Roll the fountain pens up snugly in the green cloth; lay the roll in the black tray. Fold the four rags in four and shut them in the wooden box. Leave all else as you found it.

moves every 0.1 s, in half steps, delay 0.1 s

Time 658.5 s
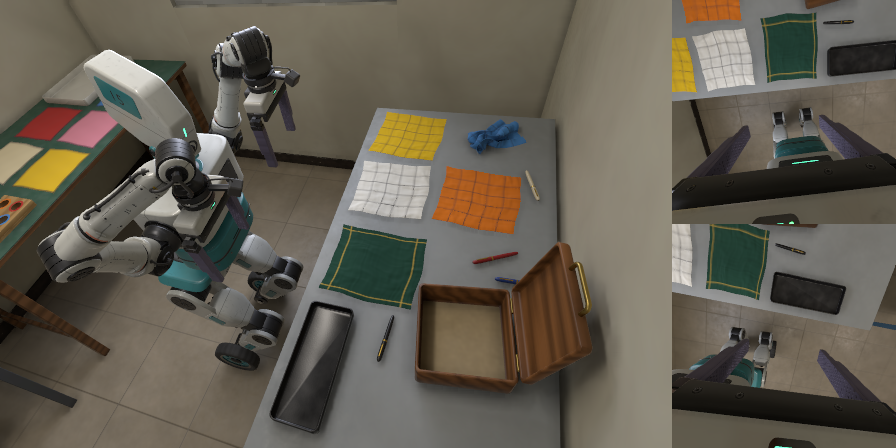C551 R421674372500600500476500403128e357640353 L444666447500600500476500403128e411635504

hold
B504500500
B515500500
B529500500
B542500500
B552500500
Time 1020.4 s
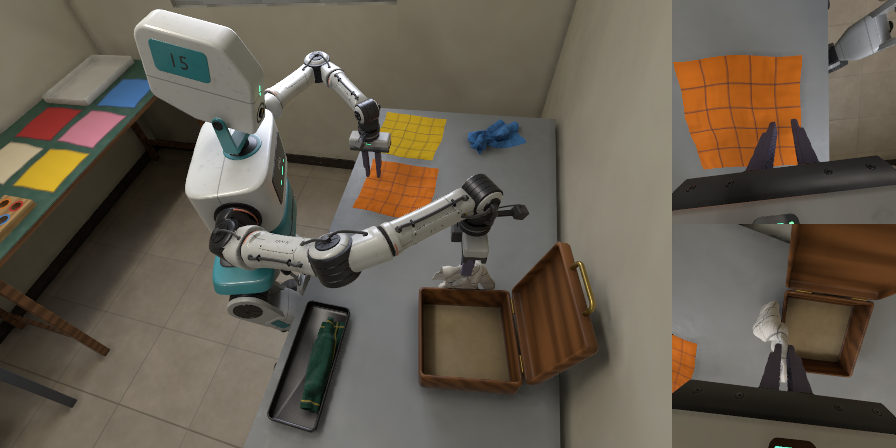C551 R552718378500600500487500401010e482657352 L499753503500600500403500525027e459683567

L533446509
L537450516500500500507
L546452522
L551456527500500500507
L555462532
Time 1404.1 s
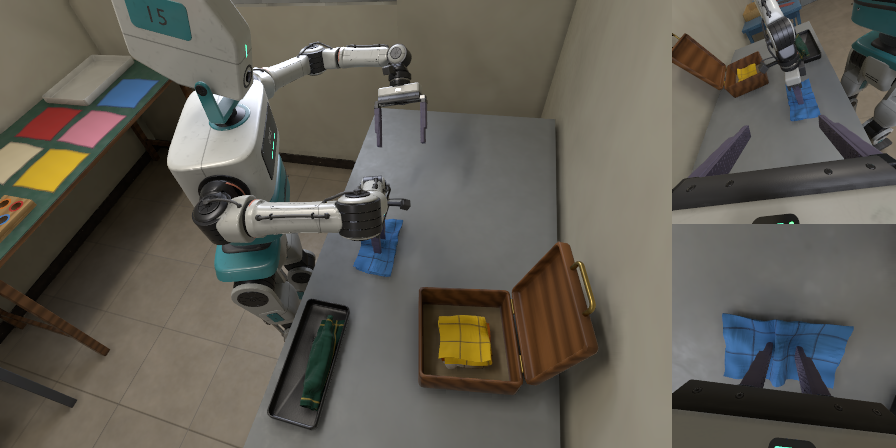C551 R500766435500600500470500405041e494654374 L522711489494565424405520525127e457676567

hold
hold
hold
R500502500498500500492
hold
hold
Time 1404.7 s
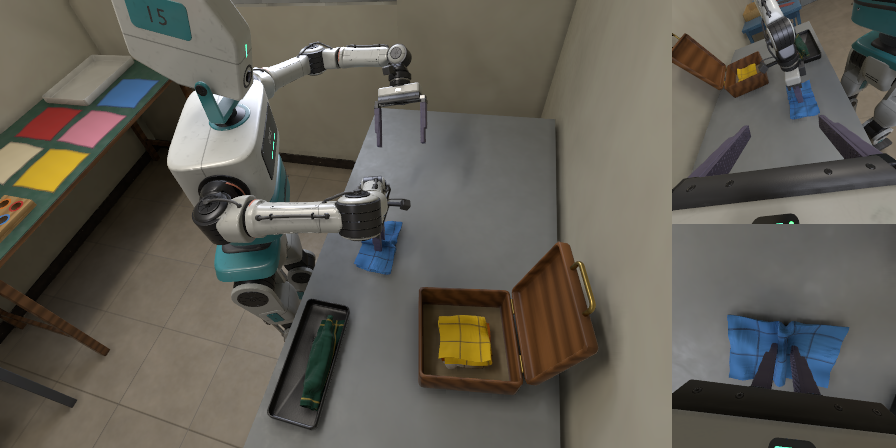C551 R500766435500600500470500405024e494654375 L522711489494565424405520525127e457676567

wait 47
R500502500500500500490
hold
hold
hold
R498502498500500500493
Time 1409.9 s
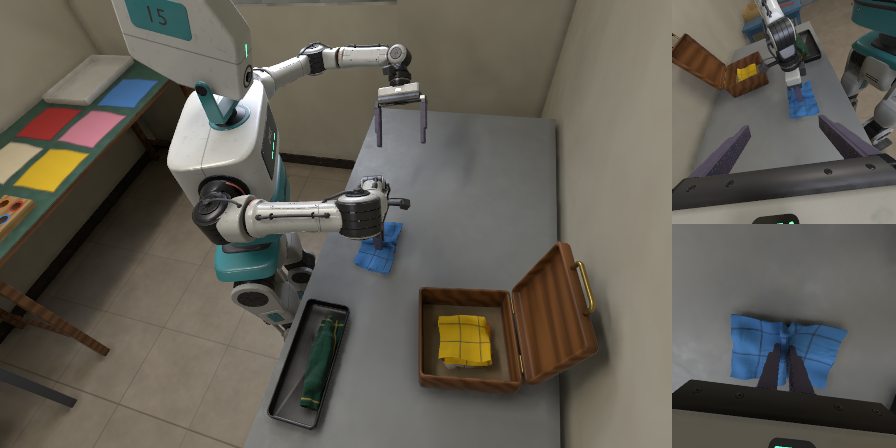C551 R500766435500600500470500405014e494654375 L522711489494565424405520525127e457676567

hold
hold
hold
R500502498500500502495
hold
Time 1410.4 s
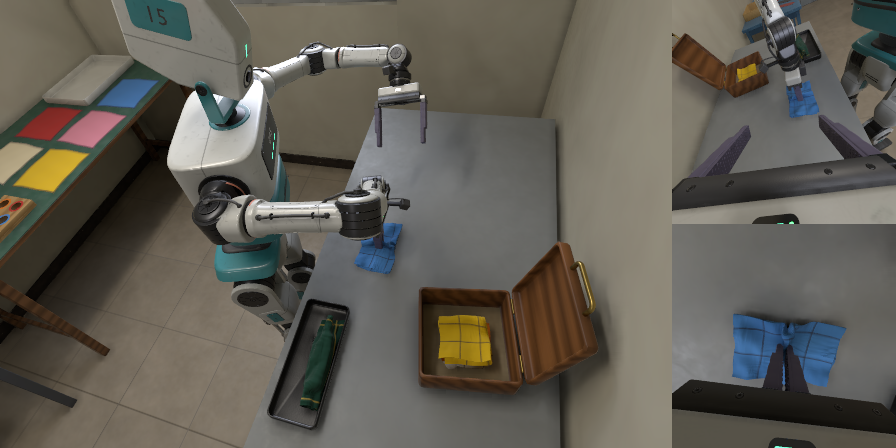C551 R500766435500600500470500405003e494654375 L522711489494564424405520525127e457676567

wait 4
R500498500
R500492500
R500486500
R500480500
R500476500
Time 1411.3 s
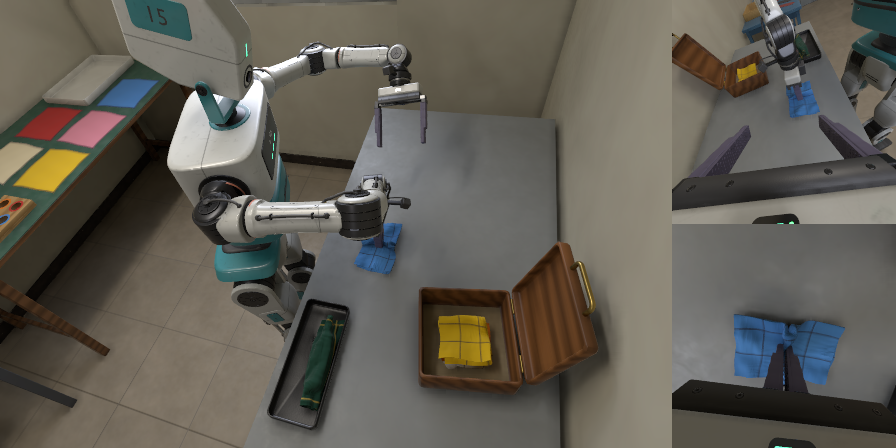C551 R500764435500600500470500405003e493653374 L522711489494564424405520525127e457676567

R502474498
R502470498
R502464500
R504460499e494472491
R505458497e493472492
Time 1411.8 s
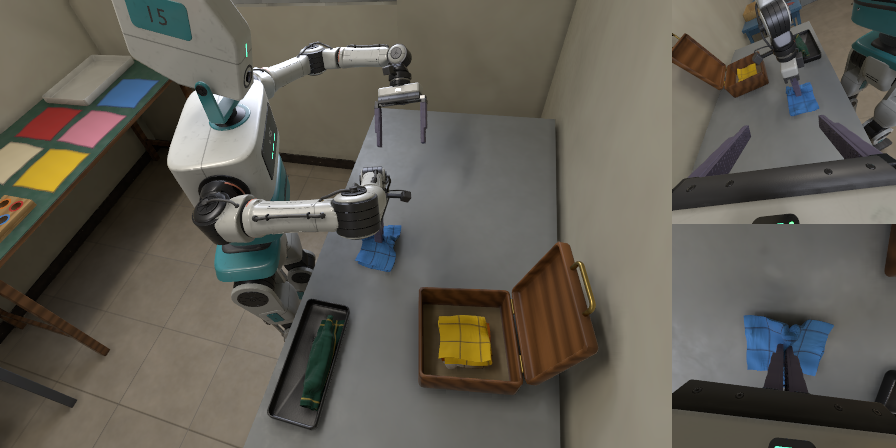C551 R500756435500600500470500405003e493648372 L522711489494564424405520525127e457676567

R507454497e492472490
R509452494e491472486
R512452492
R512452490
R515454489 L500502500
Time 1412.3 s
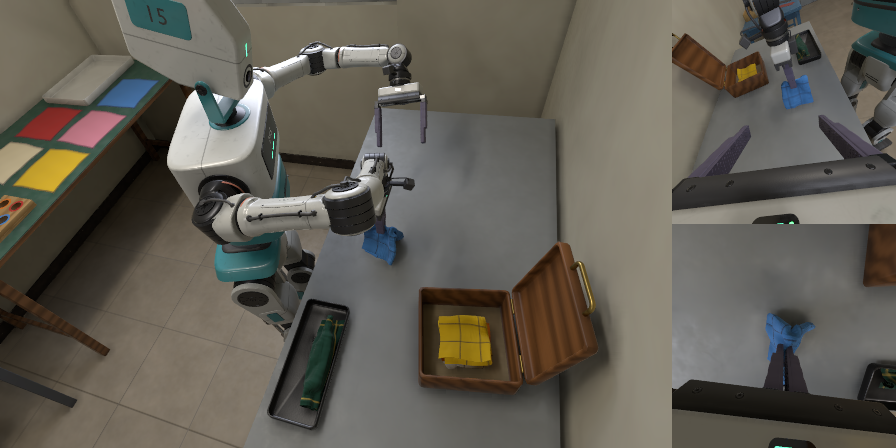C551 R502743433500600500470500405003e490641368 L522711489494564424405520525127e457676567

R517456489
R517460487500498500500
R517462485500494500500
R520464482500492500500
R525466479500492500500
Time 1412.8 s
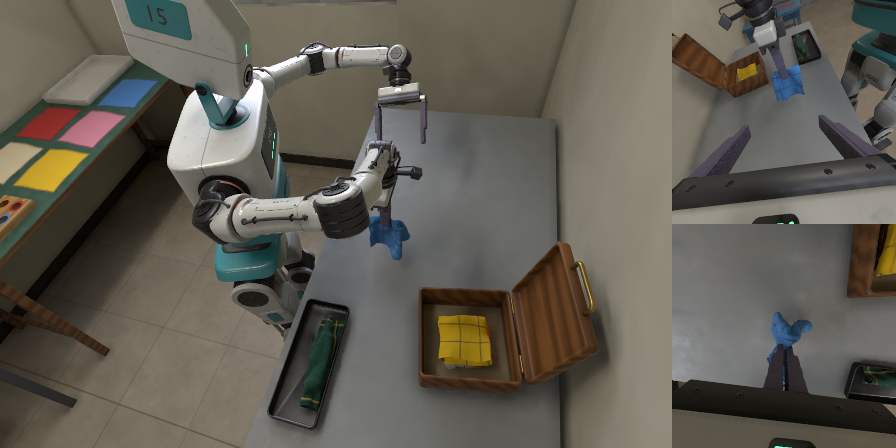C551 R507732430500600500472500404003e487636363 L522711489494564424405520525127e457676567

R528468473500490500500
R529468471498490500500e487486483
R529470469498490500500e489488485
R529472467500490500500e490494481
R529476467500490500500
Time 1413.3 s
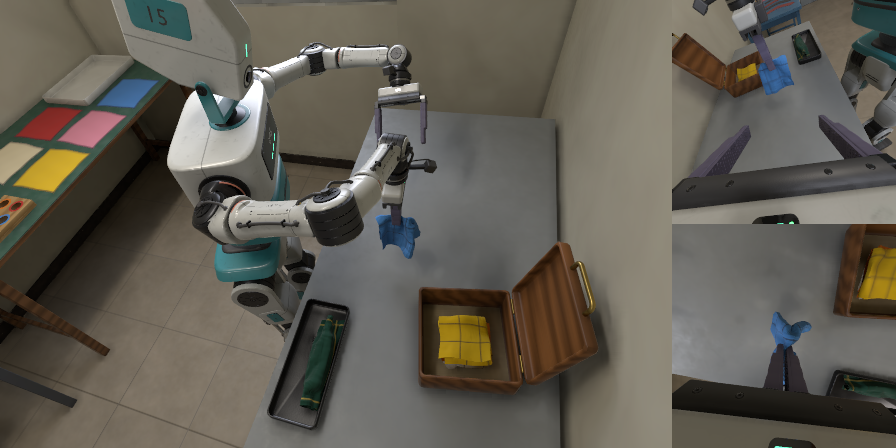C551 R515723423500600499481499402003e484633358 L522712489494564424405520525127e457676567

R532478466500492500500
R531480468500494500500
R529482467498496500500
R529482467
R531484468
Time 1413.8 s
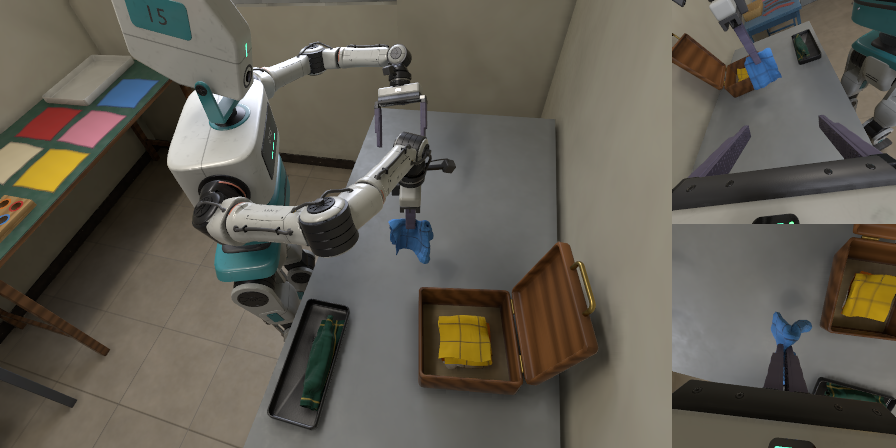C551 R523717414500600500487500401003e482634353 L522711489494565424405520525127e457676567

R531486468
R529488469
R527490471
R524492472
R521494476
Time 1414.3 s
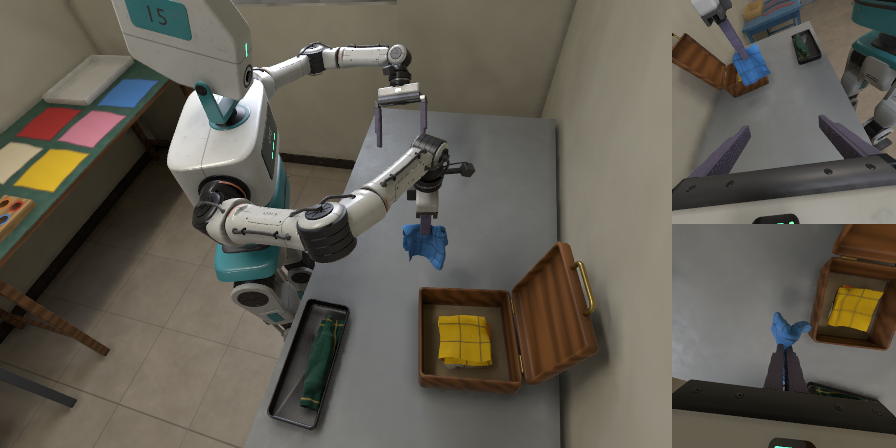C551 R531713405500600499487499401003e482634351 L522711489494565424405520525127e457676567

R519494479e498496500
R516496481
R515496485
R511498488
R508498491
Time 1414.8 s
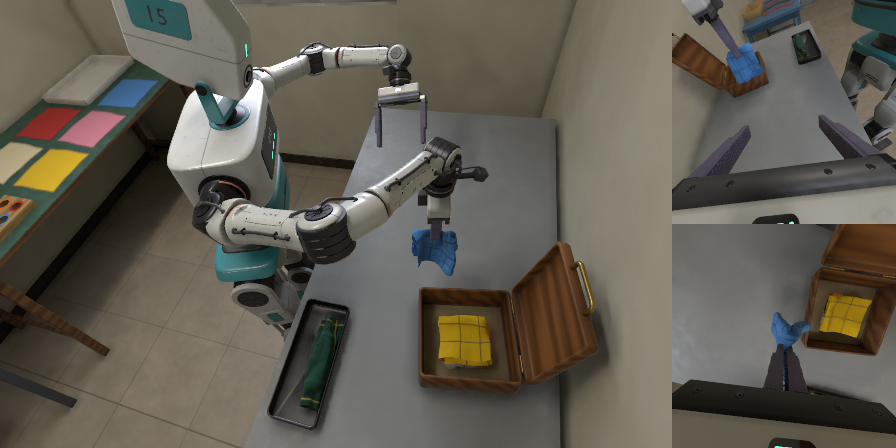C551 R537711400500600499487499401003e481635350 L522711489494565424405520525127e457676567

R503500495500498500500
hold
hold
hold
hold
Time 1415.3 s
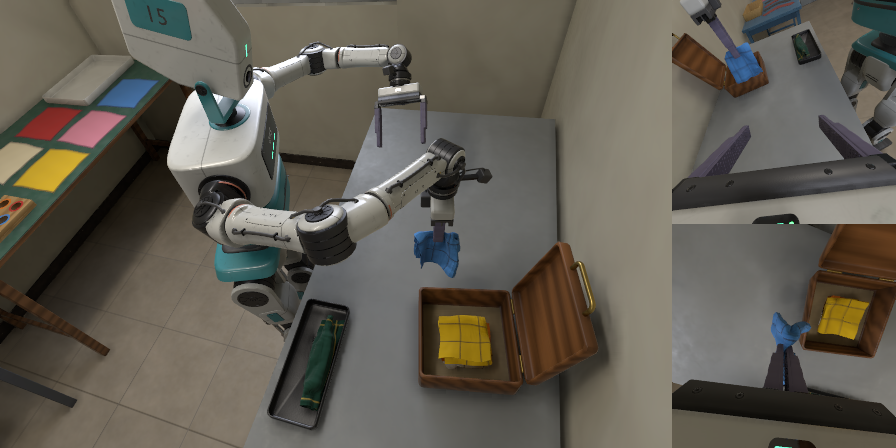C551 R538711399500600499488499401003e481635350 L522711489494565424405520525127e457676567

hold
hold
R503500497
R506500493
R506500489
R506500489
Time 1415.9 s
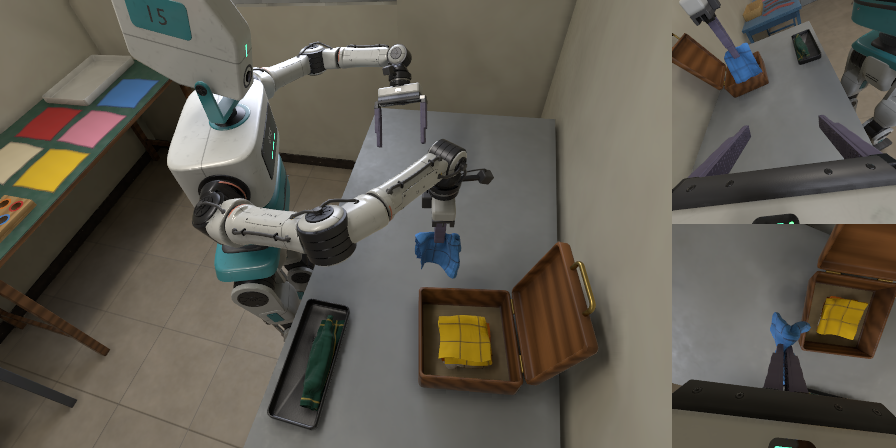C551 R538711398500600499488499401003e481635350 L522711489494565424405520525127e457676567

R507500487
R508500483
R510500482
R512500482
R512500480
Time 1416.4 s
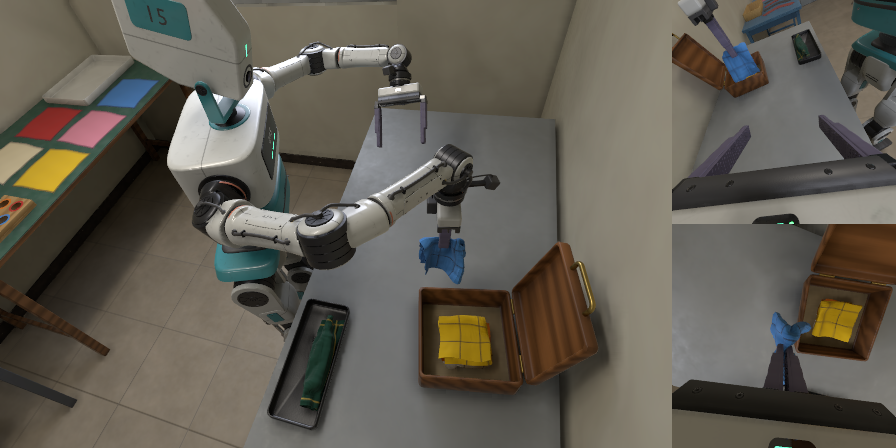C551 R541711393500600500488499401003e481636349 L522711489494565424405520525127e457676567

R511500476
R512500472
R512500472
R513500470
R513500468e495498495
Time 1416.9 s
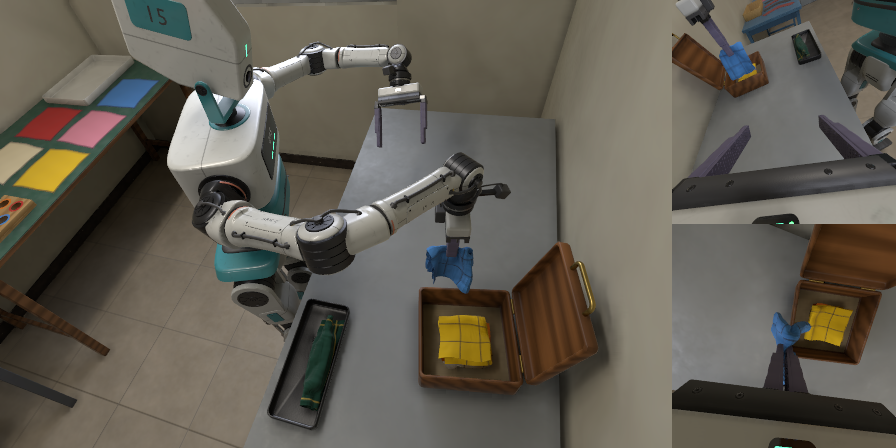C551 R544711386500600500488499401003e481638347 L522711489494565424405520525127e457676567

R513500466
R513500466
R512502464
R510500461
R508500461
